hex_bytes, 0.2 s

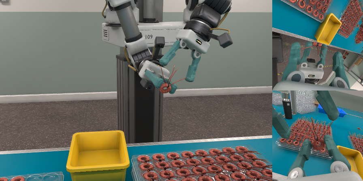R 72 178 645, 28 16 -95, -84 -43 -33, 28. L 102 137 643, -47 84 -27, -78 -54 -31, 72. Camera 358, 0 29 96, 100 0 0

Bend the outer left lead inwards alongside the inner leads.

800800800800800800C017FF8A57BE85B80E810000
